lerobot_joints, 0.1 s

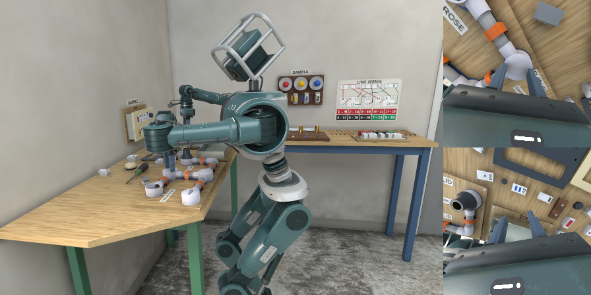R joints 103 90 -84 124 -80 103 -162, 326 -384 1002, 6 2 -100, 30 -95 0, 42. L joints 88 9 -88 98 -91 93 -61, 382 -43 912, 0 0 -100, 50 -87 -1, 42. Torso joints 342. Base. Camera 220 1024 1277, -5 -96 -26, -100 7 -4
{"right_j1.pos": 102.9, "right_j2.pos": 90.0, "right_j3.pos": -83.6, "right_j4.pos": 123.9, "right_j5.pos": -80.0, "right_j6.pos": 102.7, "right_j7.pos": -162.1, "right_grip.pos": 38, "left_j1.pos": 88.3, "left_j2.pos": 8.7, "left_j3.pos": -87.7, "left_j4.pos": 98.1, "left_j5.pos": -91.2, "left_j6.pos": 92.5, "left_j7.pos": -61.0, "left_grip.pos": 39, "t1.pos": 341.7, "forward.pos": 0.0, "left.pos": 0.0, "turn_left.pos": 0.0}

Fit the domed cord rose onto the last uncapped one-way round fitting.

{"right_j1.pos": 101.7, "right_j2.pos": 83.4, "right_j3.pos": -83.8, "right_j4.pos": 120.2, "right_j5.pos": -81.0, "right_j6.pos": 102.3, "right_j7.pos": -149.9, "right_grip.pos": 64, "left_j1.pos": 89.7, "left_j2.pos": 12.2, "left_j3.pos": -86.1, "left_j4.pos": 101.6, "left_j5.pos": -89.3, "left_j6.pos": 94.0, "left_j7.pos": -62.9, "left_grip.pos": 39, "t1.pos": 341.9, "forward.pos": -0.1, "left.pos": 0.0, "turn_left.pos": 0.0}
